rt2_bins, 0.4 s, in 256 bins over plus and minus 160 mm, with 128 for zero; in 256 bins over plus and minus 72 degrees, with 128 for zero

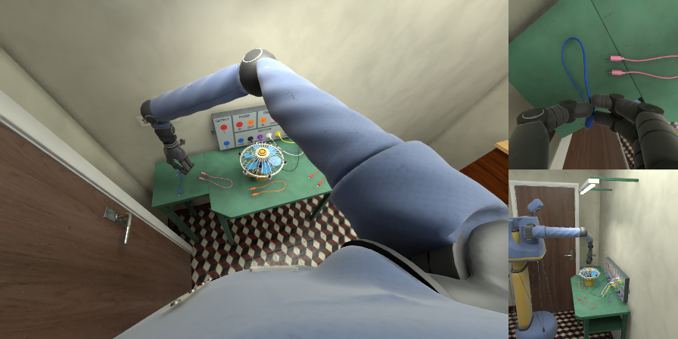R 756 243 117, -6 4 -100, -54 -84 0, 0, tips 0 -12 158, 15 6 159, -15 11 161. Base. Head -12 53. Camera 132 -17 855, 59 -13 -80, -22 -98 0

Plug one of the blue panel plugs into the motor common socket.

0 155 134 181 130 131 65 255 128 130 127 128 126 127 128 126 127 128 128 128 128 128
